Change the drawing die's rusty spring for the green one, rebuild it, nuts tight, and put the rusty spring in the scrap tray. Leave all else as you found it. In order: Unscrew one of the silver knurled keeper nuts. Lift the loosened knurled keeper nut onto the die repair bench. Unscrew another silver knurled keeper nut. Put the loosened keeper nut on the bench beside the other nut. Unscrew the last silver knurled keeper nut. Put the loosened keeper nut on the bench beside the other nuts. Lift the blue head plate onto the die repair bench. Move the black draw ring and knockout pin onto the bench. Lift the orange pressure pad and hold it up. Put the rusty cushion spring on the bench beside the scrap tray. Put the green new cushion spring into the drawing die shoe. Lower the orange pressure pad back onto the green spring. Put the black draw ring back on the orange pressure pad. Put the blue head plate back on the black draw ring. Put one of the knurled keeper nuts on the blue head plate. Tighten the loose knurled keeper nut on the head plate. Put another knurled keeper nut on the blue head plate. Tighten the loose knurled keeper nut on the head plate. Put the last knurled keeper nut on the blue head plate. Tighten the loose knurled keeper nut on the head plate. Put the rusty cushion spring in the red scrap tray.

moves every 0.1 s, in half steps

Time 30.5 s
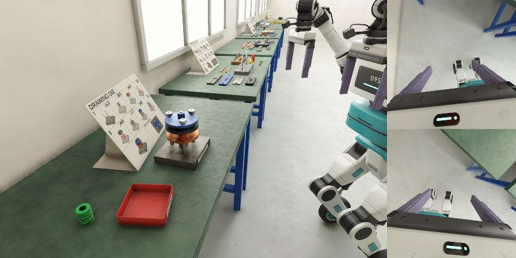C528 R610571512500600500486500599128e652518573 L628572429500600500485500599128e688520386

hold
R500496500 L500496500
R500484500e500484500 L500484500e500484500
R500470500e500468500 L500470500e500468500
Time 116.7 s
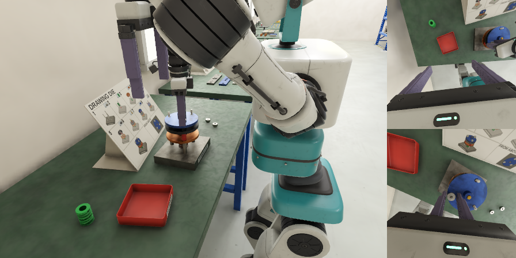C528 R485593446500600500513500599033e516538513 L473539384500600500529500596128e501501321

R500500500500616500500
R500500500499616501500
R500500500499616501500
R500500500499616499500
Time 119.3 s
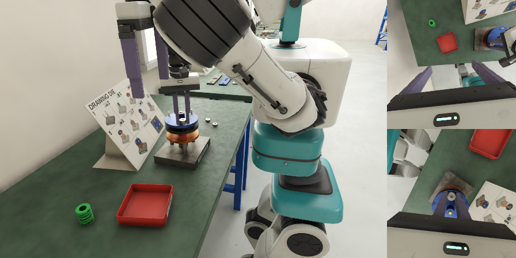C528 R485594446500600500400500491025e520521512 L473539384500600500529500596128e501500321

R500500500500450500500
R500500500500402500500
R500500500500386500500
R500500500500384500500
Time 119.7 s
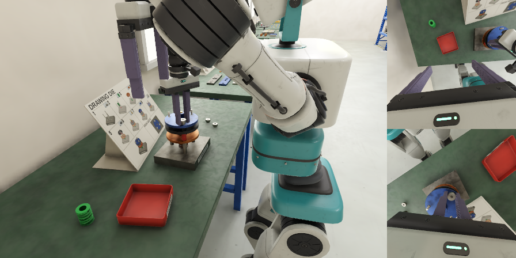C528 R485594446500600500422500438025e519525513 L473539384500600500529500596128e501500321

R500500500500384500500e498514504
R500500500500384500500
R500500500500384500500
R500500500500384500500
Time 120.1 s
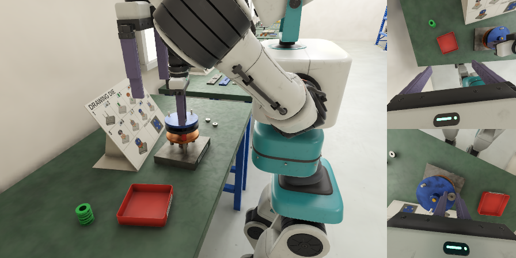C528 R485593445500600500498500400025e518528513 L473539384500600500529500596128e501501321

R500500500500384500500
R500500500500384500500
R500500500500384500500
R500500500500384500500
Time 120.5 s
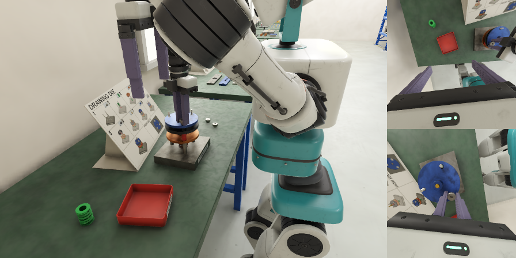C528 R485593445500600500576500435025e517532513 L473539384500600500529500596128e501501321

R501500501500384500500
R499500501500384500500e500508503
R499500501500384500500
R499500501500384500500
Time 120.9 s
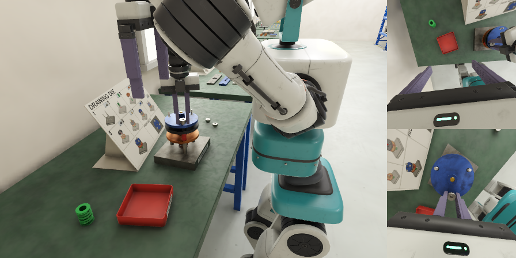C528 R485593445500600500599500517025e517535513 L474539384500600500529500596128e501501321

R499500501500384500500
R499500501500384500500
R499500501500384500500
R499500501500384500500
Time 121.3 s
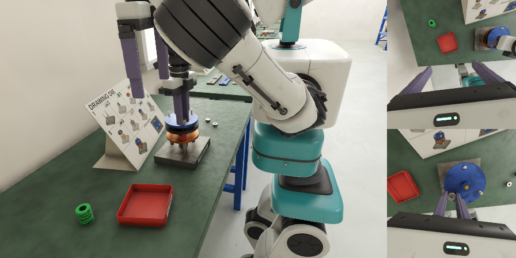C528 R485593445500600500549500587025e516538513 L474539384500600500529500596128e501501321

R499500501500384500500
R499500501500384500500
R499500501500384500500
R497500500500392500510
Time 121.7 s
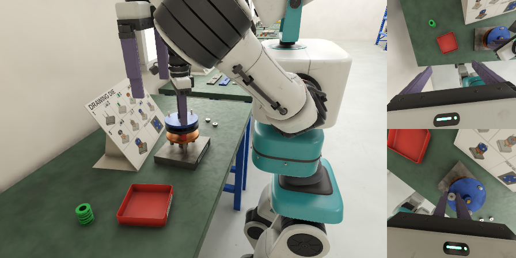C528 R485593446500600500464500593025e516540513 L473539384500600500529500596128e501501321

R497500500500432500508
R497500500500476500500
hold
hold
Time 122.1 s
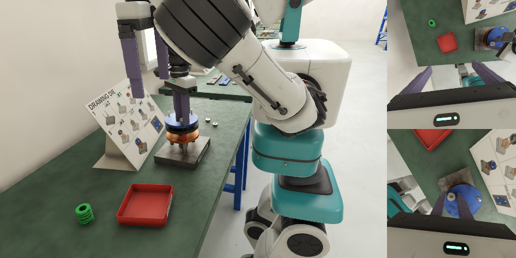C528 R485593446500600500438500578033e516541512 L473539384500600500529500596128e501501321

R501500499
R501500499500508500500
R501500499500548500500e503488503
R500500500500592500500
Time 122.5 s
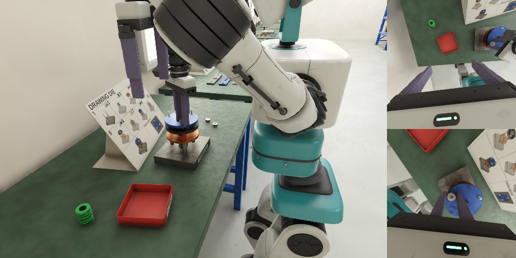C528 R485593445500600500451500587033e516540512 L473539384500600500529500596128e501501321

R501498501500612500500
R500500500499616499500
R500500500499616499500
R500500500500616500500
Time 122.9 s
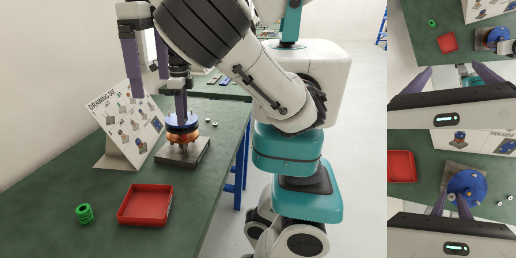C528 R485593445500600500534500594033e516538513 L473539384500600500529500596128e501501321

R500500500500616500500
R500500500500616500500
R500500500500616500500
R500500500500616500500
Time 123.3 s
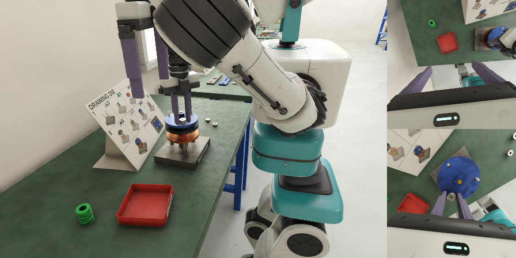C528 R485593445500600500594500533033e516536513 L473539384500600500529500596128e501501321

R500500500500616500500
R500500500500616500500e506482503
R500500500500616500500
R500498500500616500500
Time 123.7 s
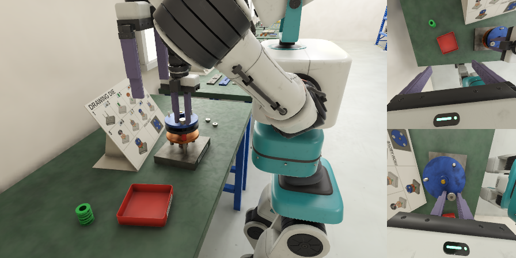C528 R485593446500600500586500448033e517532513 L473539384500600500529500596128e501501321

R500500500499616501500
R500500500499616501500
R500500500500616500500
R500500500500616500500
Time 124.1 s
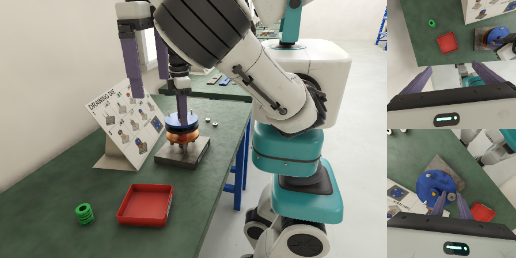C528 R485593446500600500515500401033e518529513 L473539384500600500529500596128e501501321

R500500500500616500500
R500500500499616499500e506476497
R500500500499614499500
R500500500500614500500
